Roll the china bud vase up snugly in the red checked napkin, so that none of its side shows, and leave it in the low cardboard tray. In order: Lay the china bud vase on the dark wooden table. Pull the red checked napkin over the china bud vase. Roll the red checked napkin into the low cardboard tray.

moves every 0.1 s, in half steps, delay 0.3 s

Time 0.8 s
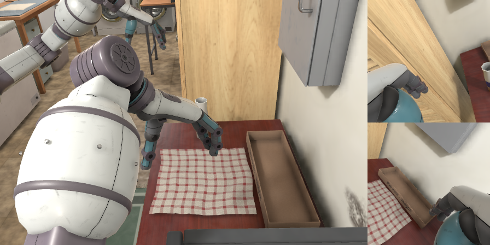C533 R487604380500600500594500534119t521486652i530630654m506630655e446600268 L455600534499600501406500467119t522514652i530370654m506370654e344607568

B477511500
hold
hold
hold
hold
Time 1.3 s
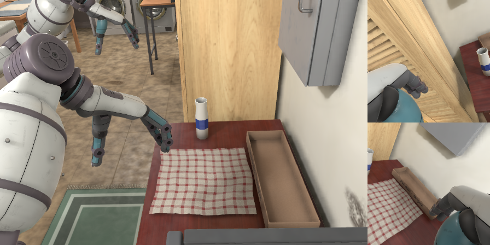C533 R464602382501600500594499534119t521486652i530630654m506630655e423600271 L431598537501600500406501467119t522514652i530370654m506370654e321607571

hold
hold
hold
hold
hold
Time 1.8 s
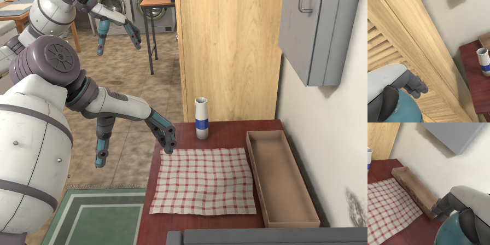C533 R466603382501600500594499534119t521486652i530630654m506630655e423600271 L433599536500600501406500467119t522514652i530370654m506370654e321607570

hold
L507508496496498496500t500499500i500501500m500501500
L520518491490494493500t500496501i500504501m500505500
L534536485483490486500t500492501i500507501m500508500
L545546479478486482500t500490501i500510501m500510500
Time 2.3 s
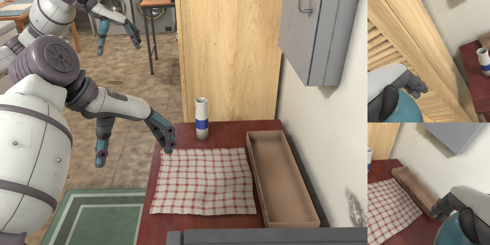C533 R466603382500600500594499534119t521486652i530630654m506630655e423600271 L433599536500600501406500467119t522514652i530370654m506370654e321607570

L552554475474484478500t500489500i500511500m500511500
L555556475471484478500t500490500i500510500m500511500
L556560473470484477500t500496500i500501500m500502500
L556560473471484475500t500483501i500510501m500506500
L555560472471484475500t500497500i500502500m500502500e487542496
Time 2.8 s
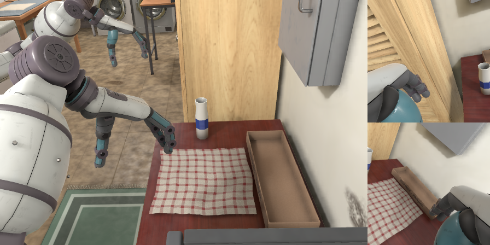C533 R466603382501600500594499534119t521486652i530630654m506630655e423600271 L444609531515598484410506456097t522500653i530384655m506383654e320614570

L555560472471484475500m500504500
L555560472471482475500t500498500i500500499m500503500
L557560472470482477500t500502500i500500499m500501500
L557562472470482477500
L556562471471484475500i500499500
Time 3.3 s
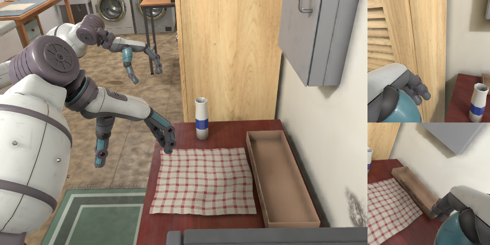C533 R466603382501600500594499534119t521486652i530630654m506630655e423600271 L459623523537586463419510442083t522493653i530389655m506389654e318625569

L556564471473484477500
L556562471473482477500
L556564471471482475500e523586461
L555564469471482475500
L555564469473482477500
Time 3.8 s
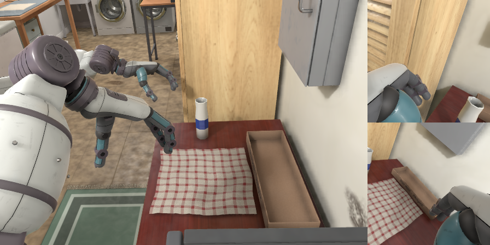C533 R466603382501600500594499534119t521486652i530630654m506630655e423600271 L474637514558565450430508429084t522493654i530390654m506390654e321641565

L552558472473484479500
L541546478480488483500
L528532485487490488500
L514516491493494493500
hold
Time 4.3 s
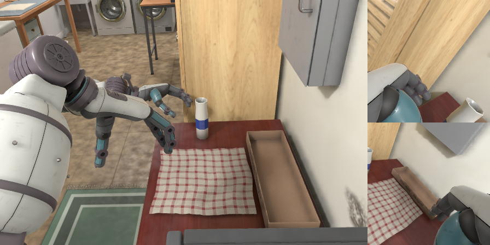C533 R466603382501600500594499534119t521486652i530630654m506630655e423600271 L488651507575539446441501419084t522494654i530390655m506390654e327665552

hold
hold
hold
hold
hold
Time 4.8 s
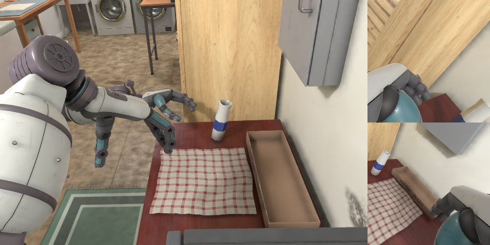C533 R466603382501600500594499534119t521486652i530630654m506630655e423600271 L491654505578534447444500417084t522494654i530390655m506390654e329674546

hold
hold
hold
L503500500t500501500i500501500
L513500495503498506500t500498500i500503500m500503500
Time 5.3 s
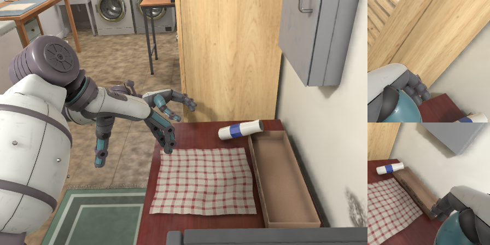C533 R466603382501600500594499534119t521486652i530630654m506630655e423600271 L491654505578534447444500417084t522494654i530390655m506390654e329674546

L524498490506496511500t500494500i500505500m500502500e540482499
L542492479510494521500t500500499i500501500m500501500
L557488475515492528500t500499500i500502500m500501500
L569488466518490534500i500499500
L571490466518490536500
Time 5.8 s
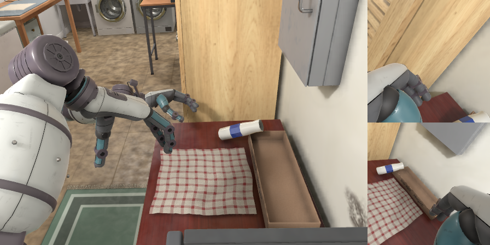C533 R466603382501600500594499534119t521486652i530630654m506630655e423600271 L494654504577539450445499416078t522491654i530393655m506392654e333672545

L573488465518490536500e628442456
L571488466518490536500e625434451
L571488466519488538500e623432441
L573490465521488536500e622430431
L573490465519490535500e614428424
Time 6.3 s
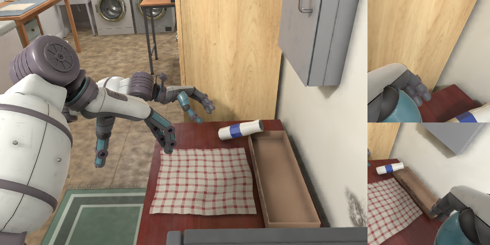C533 R466603382501600500594499534119t521486652i530630654m506630655e423599271 L511652496565566463453497412078t522491653i530393655m506392654e361662538

L567492467516490532500e600428422
L552492475515492525500
L535494484510494518500
L518498493
hold
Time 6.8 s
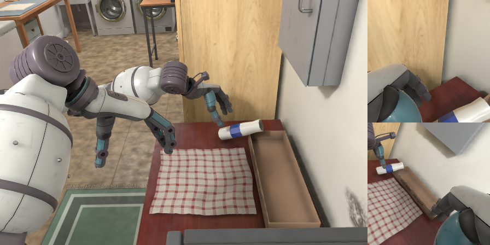C533 R466603382501600500594499534119t521486652i530630654m506630655e423600271 L528651489545587480462499408078t522491653i530393655m506392654e390644521

hold
hold
hold
L504512498t500497500i500504500m500503500
L508522497t500496500i500505500m500505500
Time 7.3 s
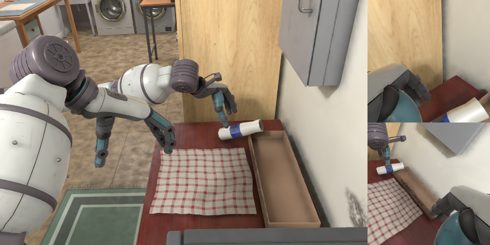C533 R466603382501600500594499534119t521486652i530630654m506630655e423599271 L531650488540590484464500407078t522491653i530393655m506392654e397638514

L514532494i500505500m500505500
L515534493t500496500i500504500m500505500
L515538493501502499500t499500500i500501500m500501500
L515538493t500494500i500504500m500502500
L514534494t500500499i500501500
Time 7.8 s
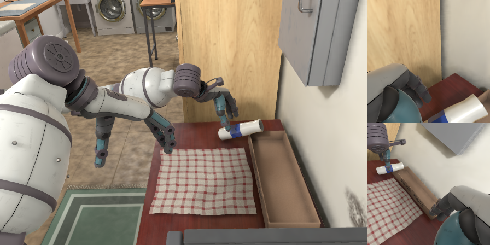C533 R466603382501600500594499534119t521486652i530630654m506630655e423599271 L533655487540590484464500407070t522487654i530398655m506397655e398640512

L511528494t500499500i500502500
L507516498i500499500e503500497
Lt500499500
L500498500t500499500
Lt500498500i500502500m500502500
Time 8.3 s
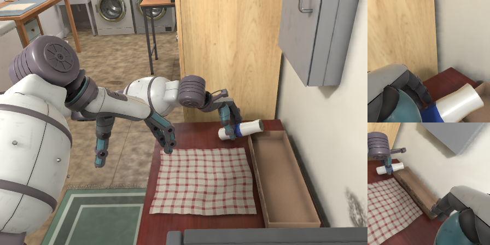C533 R466603382501600500594499534119t521486652i530630654m506630655e423599271 L536663485540590484463500407065t521485653i530400655m506400655e398643509

Lt500496500i500505500m500505500
Lt500495500m500505500
Li500505500m500505500
Lt500496500i500505500m500505500
Lt500496500i500505500m500505500
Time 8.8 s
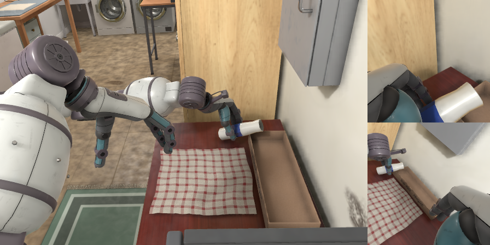C533 R466603382501600500594499534119t521486652i530630654m506630655e423600271 L536663485540590484463500407059t522482653i530403655m506403655e398643509

Lt500496500i500505500m500505500
Lt500496500i500505500m500505500
Lt500496500i500505500m500505500
Lt499500500i500501500m500501500
Lt500491499i500505499m500502499
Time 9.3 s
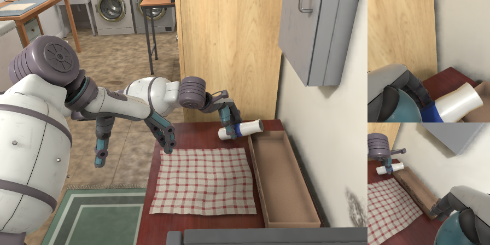C533 R466603382501600500594499534119t521486652i530630654m506630655e423600271 L536663485540590484463500407046t522476653i530410655m506410655e398643509

Lt501482497i500510498m500505498
Lt502475494i500514496m500508497
hold
Lt502476494i500516496m500510497
hold
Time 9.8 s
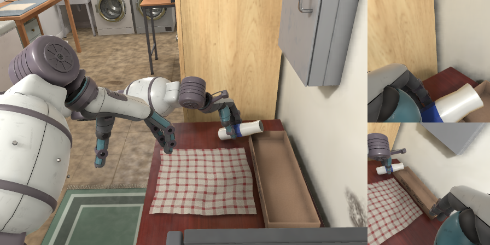C533 R466603382500600500594499534119t521486652i530630654m506630655e423600271 L536663485540590484463500407042t521474653i530412655m506412655e398643509

Lt502477495
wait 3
Rt500503501i500497501m500497500 L497482500
Rt500506501i500493501m500493500 L494466500
Rt500510501i500490501m500490500 L487452496501504501500
Rt500511501i500490500m500489500 L481454490503510503500
Rt500511500i500491500m500489500 L474464481507520504500
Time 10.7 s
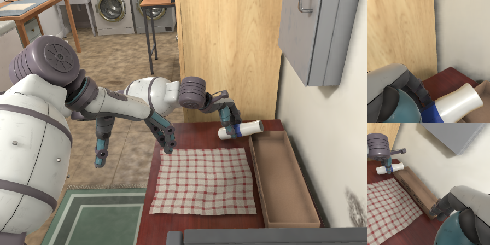C533 R466603382500600500594499534119t521487652i530629654m506630654e423600271 L536663485540590484463500407041t522473653i530413654m506412654e398643509

Rt500510500i500490500m500489500 L467480471509528505500e484492531
Rt500510500i500490500m500489500 L461490465510534507500
Rt500510500i500490500m500489500 L461488463511536508500
Rt500503500i500499500m500499500 L461488463511538508500
Rt500514500i500492500m500496500 L462488461510538510500
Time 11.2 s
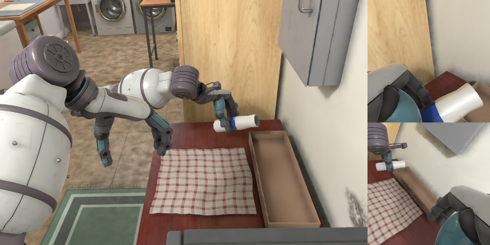C533 R466603382500600500594499534089t522503653i530613655m506613654e423600271 L531654481536592484452504412041t522473653i530413654m506412654e397640513

Rt500499500i500499500 L461490463509536508500
Rt500501500i500496500m500495500 L461488460509536508500e486490523
Rt500505499i500496499 L460492461510536507500e485490524
Rt501519498i500488499m500495499 L458496460511538508500e488490521
Rt500500499i500501500m500499500 L454506459510538510500e488496519
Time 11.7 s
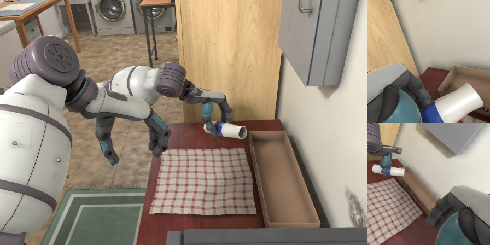C533 R466603382500600500594499534066t522517654i530602655m506604655e423600270 L520651472524596484427507433041t522473653i530413654m506412654e393639520

Rt500494500i500504500m500501500 L452510457510536510500
L452516454509536508500
Ri500502500 L451522453510536507500
L448524453510536507500
L448524453510536510500e490500510
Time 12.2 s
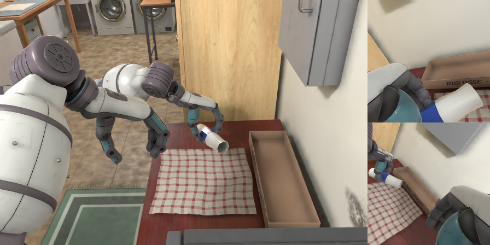C533 R466603382500600500594499534060t522519653i530599655m506600654e423600271 L508652462513598488409507460041t522473653i530413654m506412654e389638525

L449524452510536510500e493498507
L452524454509534508500e494500506
L460528461507528507500
L470528474506520506500
L483530486503512503500
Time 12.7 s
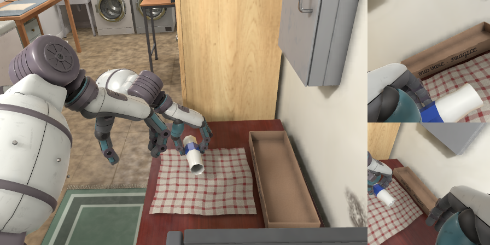C533 R466603382501600500594499534066t522515653i530601655m506601654e423599271 L495658450504600496400504491041t522473653i530413654m506412654e386639528

L493530496
L500520500499500501500
hold
hold
hold
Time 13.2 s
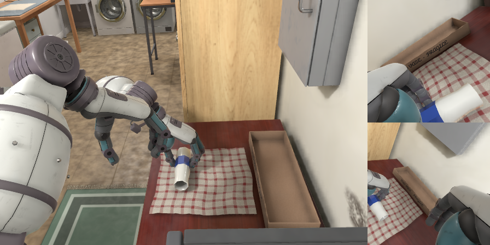C533 R466603382500600500594499534066t522515653i530601655m506601654e423600271 L488666444500600500400500507041t522473653i530413654m506412654e385642528

hold
L500502500
L500506500
L500510500
L500512500
L500512500
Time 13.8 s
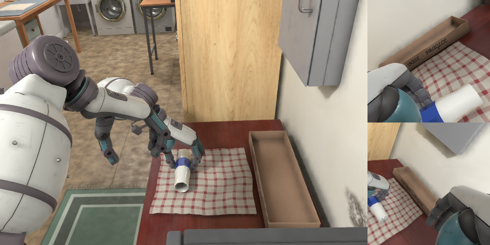C533 R466603382501600500594499534066t522515653i530601655m506601654e423599271 L488667444500600500400500507041t522473653i530413654m506412654e385642528

L500512500
L499512501
L500498500
L500498500
hold
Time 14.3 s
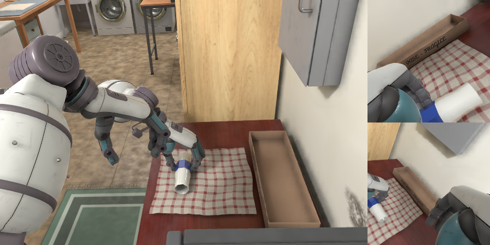C533 R466603382501600500594499534066t522515653i530601655m506601654e423599271 L488669444500600500400500507041t522473653i530413654m506412654e384644528

hold
hold
hold
L500502500t501482496i499512497m500507498
Lt500494499i500504499m500503499
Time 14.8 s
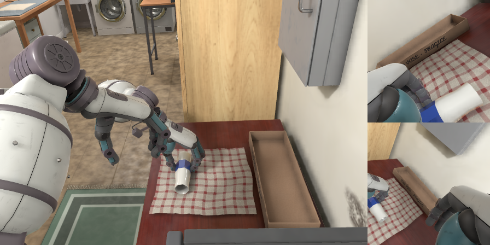C533 R466603382500600500594499534066t522515653i530601655m506601654e423600271 L488669444500600500400500507041t522473653i530413654m506412654e384644528

Lt500501500i500499500m500499500
hold
Li500499500m500499500
L500500500t500501500m500499500
Lt500503500i500497500m500497500
Lt500507500i500493500m500492500
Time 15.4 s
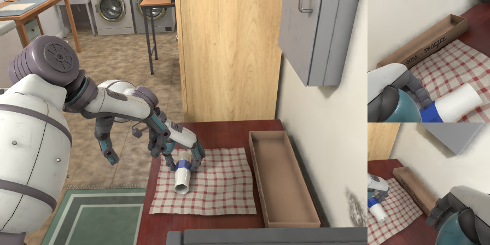C533 R466603382501600500594499534066t522515653i530601655m506601654e423600271 L488669444500600500400500507044t522475653i530411654m506411655e384644528

Lt500508500i500490500m500491500
Lt500505500i500493500
Li500497500
hold
R501502501
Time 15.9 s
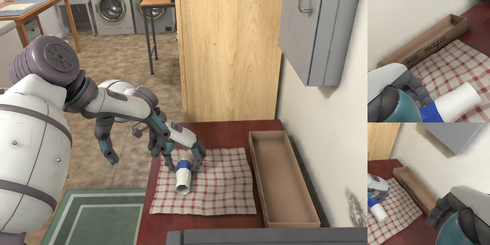C533 R466603382501600500594499534066t522515653i530601655m506601654e423600271 L488669444500600500400500507057t522481653i530404654m506403655e384644528

R511512505500502500500
R526526511500506500500
R544548520500510500500
R560566527500512500500 L500498500
R570576531500514500500 L500486500
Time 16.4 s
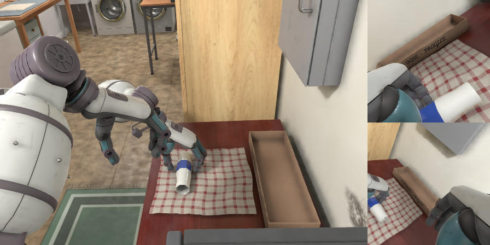C533 R466603382501600500594499534066t522515653i530601655m506601654e423600271 L488669444500600500400500507063t521483653i530401654m506400655e384644528

R574580532500514500500 L501470501
R574580532499514499500 L501454501
R576582534500516497500 L507448504
R576582534500516497500e528528540 L523456516500502500500
R576582534501516499500e526526542 L545472532
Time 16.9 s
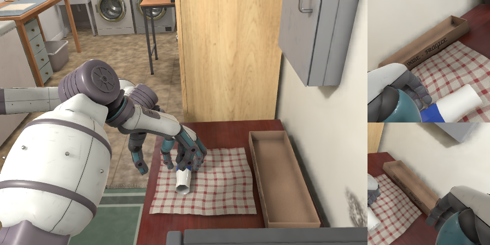C533 R481619389499600500597501523066t522515653i530601655m506601654e429606277 L488666444500600500400500506063t521483653i530401654m506400655e385643528

R577582535501514499500 L567490548500504500500
R578582534500514497500 L580498558500504500500e517478491
R577582532500516497500 L586506560500504500500e518480487
R571578532500516497500 L586506560501504499500t500501500i500499500m500499500e519482483
R559568531500512497500 L579508554500504497500t500502500i500498500m500498500e521488478
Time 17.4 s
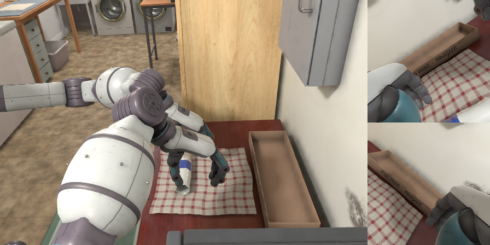C533 R498638396499600500599501511066t522515653i530601655m506601654e436614288 L494657449500600500400500507063t522483653i530401654m506400655e388637527

R544560529500508497500 L567518542500504497500e521492478
R533550526 L554528527e516502477
R525548526 L543536513
R520542525501500499500 L531540502
R516534521 L523536500
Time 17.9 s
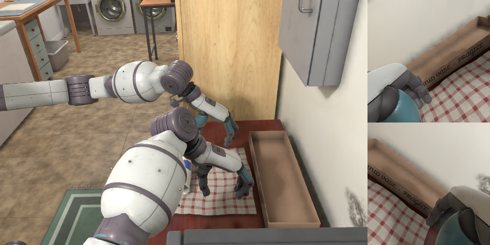C533 R516657404499600500600501500066t522515653i530601655m506601654e442621301 L515659463499600500401499511065t521484653i530400654m506399655e393633522

R509520511 L514522497
R502508504
hold
hold
hold
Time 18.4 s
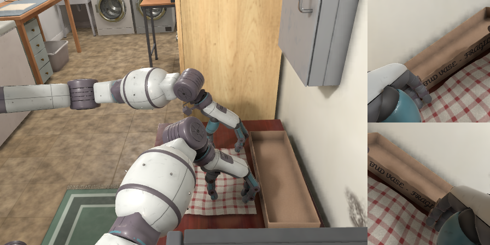C533 R521667410500600500600500498066t522515653i530601655m506601654e444626306 L525667465500600500401500512066t521485653i530399654m506399655e396635517

R504504498 L501506499
R507512496 L503512497
R508518494499500499500 L504518496
R508520497 L506518494
R507516498 L504516496
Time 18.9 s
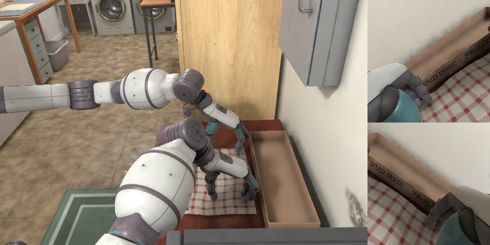C533 R522668410500600500600500498066t522515653i530601655m506601654e444626306 L525667465500600500401500512066t521485653i530399654m506399655e396635517

R504512498 L501512499
R501508499 L500510500
R500506500 L500508500
R500508500 L500508500
R500510500 L500510500
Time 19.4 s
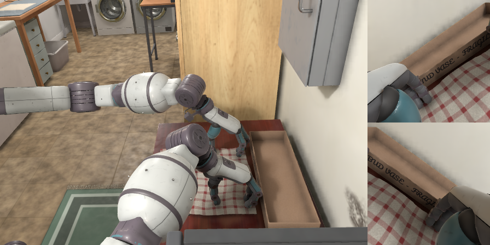C533 R523672409501600500600499499066t522515653i530601655m506601654e444627306 L526672464500600500401500512066t521485653i530399654m506399655e397637515

R500512500t500499500
hold
L500512500
R500510500
Rt500500501 Lt500499500
R497512500t500505500i500497500m500499500 L499512501t500494500i500503500m500502500
R494512500t500510500i500494500m500497500 L496512502t500490500i500506500m500503500
R494512500t501513499i500491500m500496500 L493512502t501487499i500508500m500505500
R496512499t501512499m500495500 L494512500t501487499i500508500m500505500
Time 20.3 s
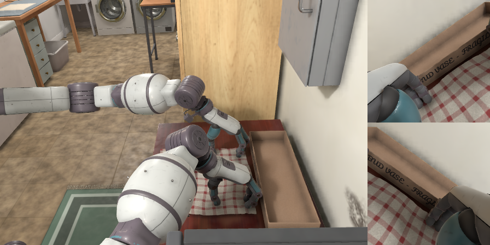C533 R523672409501600500600499498066t522516653i530602655m506601654e444628306 L526672464501600500401501512066t521485653i530399654m506398654e396638515

R496512499t501511498i500492499m500495499 L496514502t501489498i500507499m500506499
R494512500500500500500t500509499i500492499m500494499 L496514502t500492499i500507499m500506499
R493512502t500507499i500492499m500495499 L494514503t500493499i500508499m500506499
R494512500t500506500m500496500 L494512503m500504500
R496512499t500506500i500496500m500496500 L494512503500500500500t500494499i500505499m500504500
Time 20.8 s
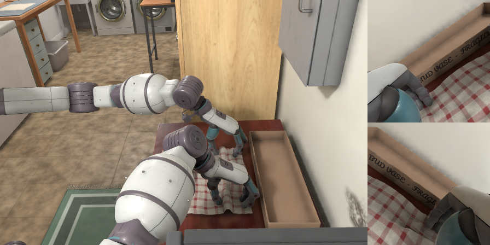C533 R522672409501600500600499498048t522527652i530595655m506597654e444628306 L524672464501600500401501512047t522472652i530406655m506403654e395638516

R496512499i500496500m500496500 L494512503t500494499i500505499m500504500
R496512499t500505499i500496500m500496500 L494512503
R496512499t500505499i500495499m500496500 L496512502t500496500i500503500m500503500
R494512500499500499500t500505499m500496500 L496512502t500496500i500503500
R494512500i500496500 L494512503i500503500m500502500
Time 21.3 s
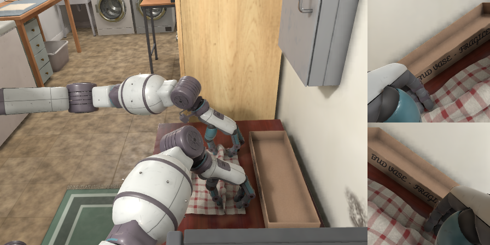C533 R520672410501600500600499499030t522536652i530585654m506589653e443628305 L522672464502600500401502512030t523464651i530416653m506412653e394639518

R494512500t500503500i500497500m500497500 L494512503t500497500i500503500m500503500
R496512499t500502500i500497500 L494512503500500500500t500497500i500503500
R494512500t500503500i500497500m500497500 L494512503i500503500m500503500
R494512500i500497500 L494512503500500500500t500498500i500503500
R494512500t500502500i500497500m500497500 L494512503t500498500i500503500m500502500
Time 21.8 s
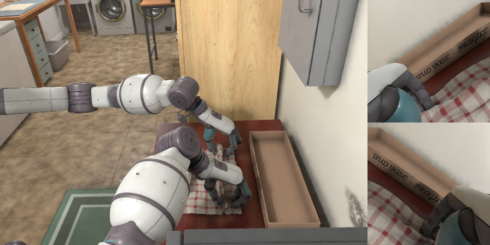C533 R519673410502600500600498499020t522542650i530580653m506584653e443628304 L521673465502600500401502512021t523459651i530420653m506415653e393640519

R493512499500500500500t500502500i500496500m500497500 L494512503500500500500i500503500m500502500
R492512500t500502500 L494512503t500499500i500503500m500503500
R492512500497500500500t500502500i500496499m500498500 L493512502501500499500t499499500i500503500
R493512499497500500500t500502500i500496499m500498500 L493512502m500502500
R493512499m500498500 L492512503t500499500i500503499m500502500
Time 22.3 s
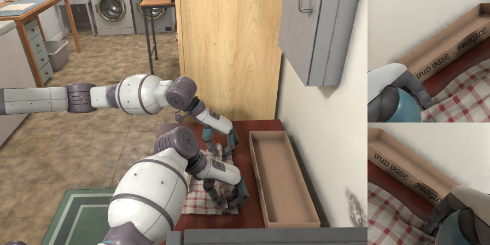C533 R517673410503600500600497498011t522547650i530577653m506579653e442628303 L520673465503600499401503512012t523454650i530423653m506419653e392641520

R493510499500500500500m500498500 L493512504500500500500t500499500
R494510500499500499500t500500501i500498500m500498500 L494512503m500502500
Li500501500
L497512503500500500500
R500512500t500500501i500497500m500498500 Lt500501501i500501500
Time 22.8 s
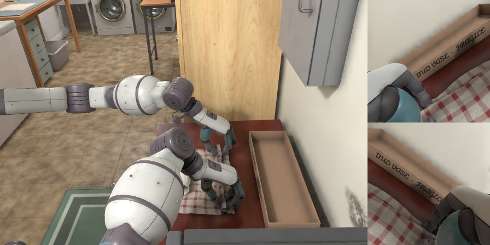C533 R516673410505600500600495498003t523551649i530573652m506576653e442629303 L518673465505600500401505512006t523451649i530426652m506422653e390642522

L500512503i500502500
Rm500498500 Lm500501500
Rt500501500i499496499m500498500 Lt500501501
R500512500i499495499m500498500 L500512503i500502500
R493502502500500503500t500502500 L494502503502498504500t500500501m500501501
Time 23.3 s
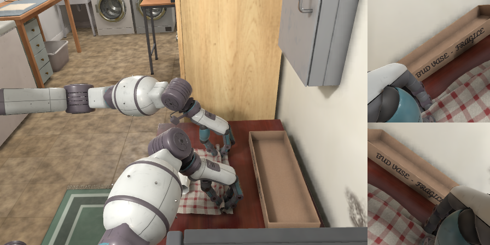C533 R515673410506600500600494498000t523553650i530572653m506573653e442629302 L517673465506600499401506513002t523448649i530428652m506424653e389643523

R484488502500500506500m500498500 L486488500502498507500
R470468502500500508500t500503499i500495499 L470466499502498507500t500499500i500503500m500502500
R456446505499500510500t500504499i500494499m500498500 L456446499502500507500i500503500m500502500
R438444507 L439442503t500498499m500502499
R431452506499500501500i500494498 L432452504t500497499i500503499m500502500
R425468506500500497500t500506498i500494498m500498500 L425468506499500499500e456496549
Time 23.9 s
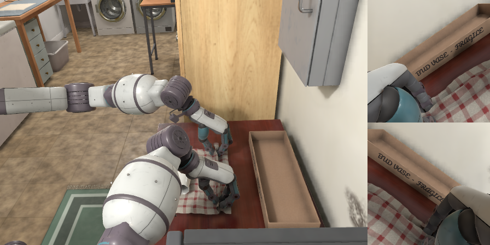C533 R512670410503600500600497498000t522553651i529571654m506571653e442627302 L515670465502600500401502511001t523449650i530429653m506426653e389641524

R422480506498500496500 L422480503498500496500e449502551
R419498506498500496500 L418496505500500494500i499503499m500501500e444512549
R419512506498500496500 L418512505500500494500e441522544
R429526504498500496500i500493498 L431526506e444524538
R444532504498500496500 L445534503500500497500i500504499
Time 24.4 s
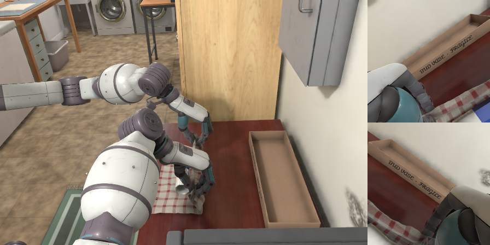C533 R495660411503600500600497498000t522552651i530570654m506568653e442624300 L497660466503600500401503511000t523449650i530430653m506428653e380639535

R459538502500500497500 L462538502500500497500t500496499
R473538502 L472538501
R486524500500500503500t500503499i500496498m500501500 L484524502500500503500t500499500i500502499m500499500
R492510500499500507500t500498500i500499499m500502500 L492512500499500507500t500504502i500499501m500498501
R494502500500500508500t499490502i500505500m500506501 L494500500499500510500t499512502i500493501m500494501
